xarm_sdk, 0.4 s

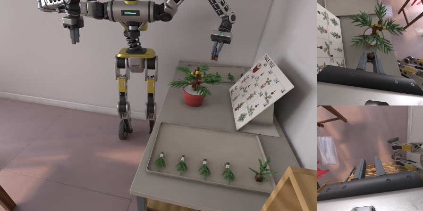R 396 -251 1112, -2 -16 -99, -99 12 0, 25. L 312 520 1042, 52 -34 -78, -53 -85 1, 17. Base. Camera 1374 242 1376, -83 -4 -56, -5 100 1
right.set_servo_cartesian([396.0, -251.4, 1111.6, -180.0, -9.4, -96.6])
right.set_gripper_position(195)
left.set_servo_cartesian([312.2, 519.6, 1042.5, 179.3, -38.6, -31.5])
left.set_gripper_position(134)
base.move(0.0, 0.0, 0.0)

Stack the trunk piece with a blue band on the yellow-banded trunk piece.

right.set_servo_cartesian([396.0, -251.4, 1111.3, -180.1, -9.2, -96.6])
left.set_servo_cartesian([388.1, 445.6, 1069.6, 180.2, -41.7, -44.6])
left.set_gripper_position(1)
